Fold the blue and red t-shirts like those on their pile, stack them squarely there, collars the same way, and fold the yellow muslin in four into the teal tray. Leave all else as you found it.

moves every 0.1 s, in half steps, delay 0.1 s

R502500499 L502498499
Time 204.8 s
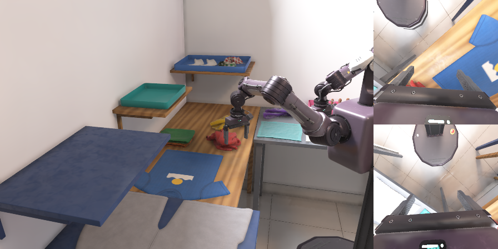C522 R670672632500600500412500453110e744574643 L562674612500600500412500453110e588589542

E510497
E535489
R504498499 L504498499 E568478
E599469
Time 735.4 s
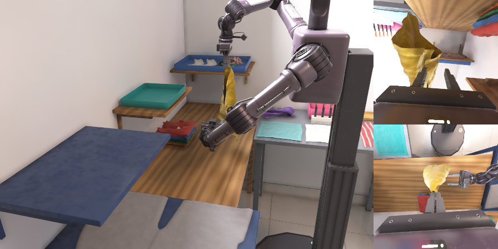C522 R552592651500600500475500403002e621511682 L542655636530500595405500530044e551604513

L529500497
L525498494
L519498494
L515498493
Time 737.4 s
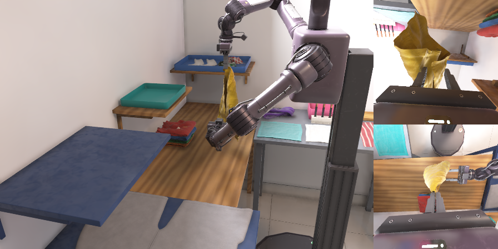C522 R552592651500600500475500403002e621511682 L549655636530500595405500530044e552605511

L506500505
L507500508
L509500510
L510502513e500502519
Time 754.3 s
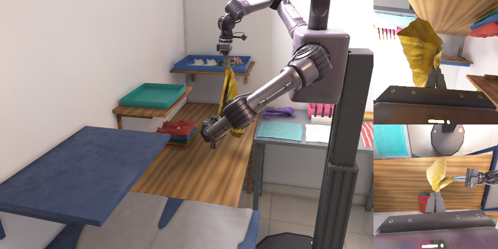C522 R552592651500600500475500403002e621511682 L542650628530508595405500530002e548595503

hold
hold
hold
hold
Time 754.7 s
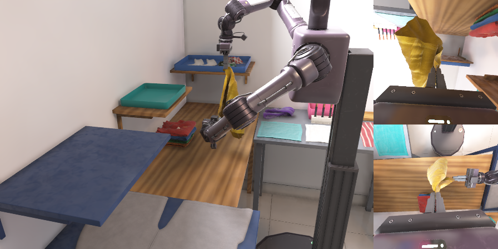C522 R552592651500600500475500403002e621511682 L542650628530508595405500530002e548595503

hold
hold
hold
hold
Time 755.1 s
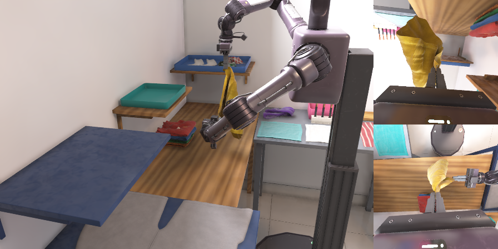C522 R552592651500600500475500403002e621511682 L542650628530508595405500530002e548595503

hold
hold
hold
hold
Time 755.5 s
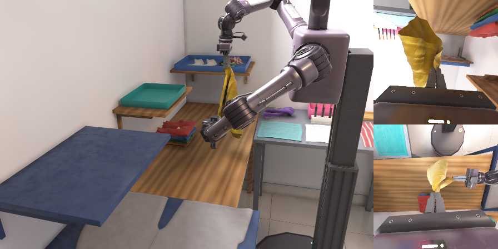C522 R552592651500600500475500403002e621511682 L542650628530508595405500530002e548595503

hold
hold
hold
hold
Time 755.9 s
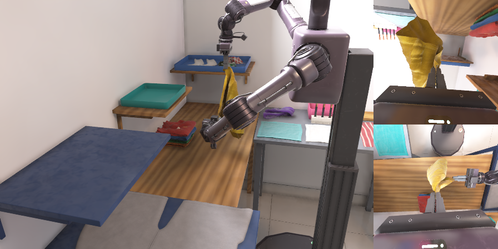C522 R552592651500600500475500403002e621511682 L542650628530508595405500530002e548595503

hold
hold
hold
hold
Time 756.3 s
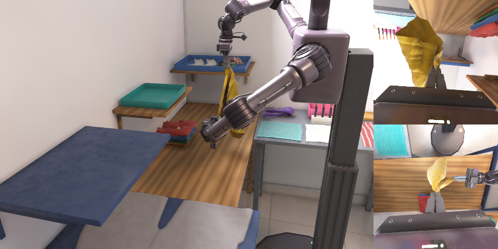C522 R552592651500600500475500403002e621511682 L542650628530508595405500530002e548595503

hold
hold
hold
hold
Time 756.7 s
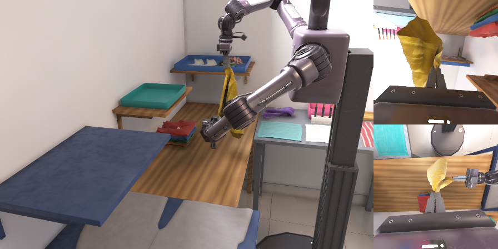C522 R552592651500600500475500403002e621511682 L542650628530508595405500530002e548595503

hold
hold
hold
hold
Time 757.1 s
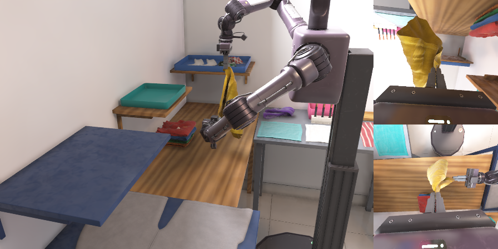C522 R552592651500600500475500403002e621511682 L542650628530508595405500530002e548595503

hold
R504500499500496500500 L500496494498500501500
R504500499500492500500 L499492490496500501500
R504500501500486500500 L496488487492500502500
R506500500500482500500 L495484483489500504500
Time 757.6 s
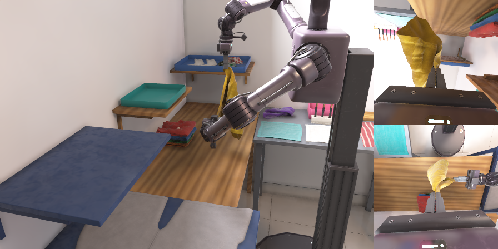C522 R553592651500600500478500402002e621511682 L542649627530510595405500530002e547594502

R508502498500476500500 L492480480487500504500
R508502498500474500500 L493478477487502504500
R506502498500472500500e500494494 L493478477485502505500
R506502498500472500500 L491478478485500505500
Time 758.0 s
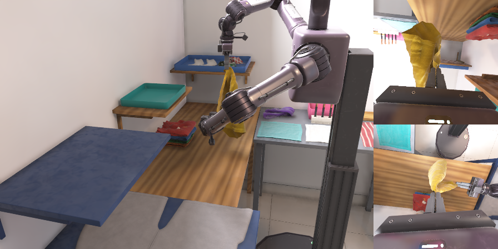C522 R553592651500600500495500400002e622511682 L540645623530519593405500530002e546586497

R508502500500472500500 L491478478487500506500
R510502499500472500500 L491480478487500506500
R508502498500472500500 L492480480485500505500
R508502498500472500500 L493478479485500505500
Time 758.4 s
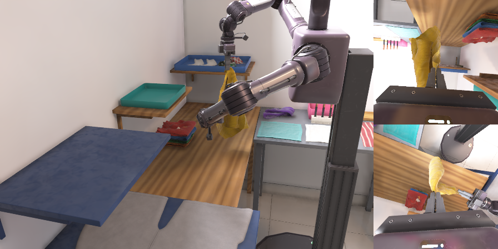C522 R555593651500600500516500401002e623511682 L537641618528531591405500530002e545578493

R508502498500472500500 L493478479485500505500
R508504498500472500500 L494480481485502505500
R508504498500474500500e498494494 L492480481485502505500
R508504498500474500500 L495478483487502504500
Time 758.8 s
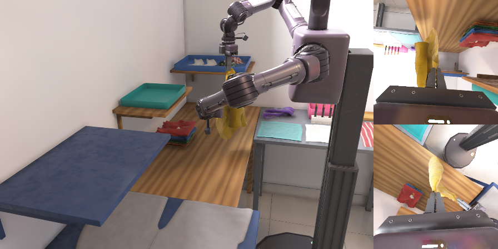C522 R556594651500600500537500407002e624511682 L535637613527542586405500530002e545571490

R510502497500472500500 L495478483487500506500
R510502497500472500500 L494480481487502506500e499468498
R508504498500472500500 L494480481487502506500e496464501
R507504496500472500500 L495480483487502506500e498472501
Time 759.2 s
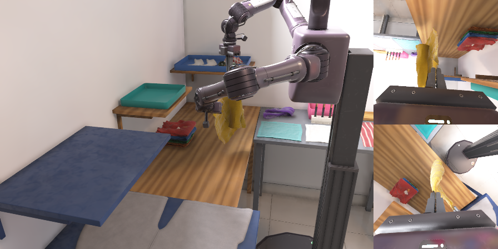C522 R557595651500600500558500418002e625510682 L533632609526553581405499531002e545562488

R507504496500472500500e495504504 L493478483488502508500e500474500
R507504496500472500500e492512509 L495478483489502505500
R509504495500472500500e492512507 L495478485489502505500
R509504495500472500500e496504501 L495480485487502506500
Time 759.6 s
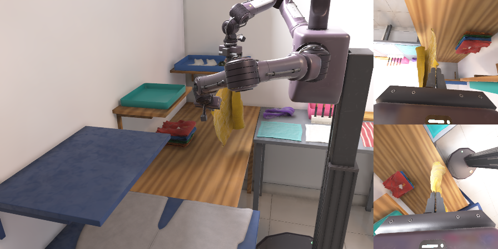C522 R558596650500600500572500431002e625511683 L532628606525560576405498532002e545558487

R509504495500472500500e497498499 L495480485487502506500
R508504493500474500500 L495482485489502505500
R507502496500484500500 L499488490493502504500
hold
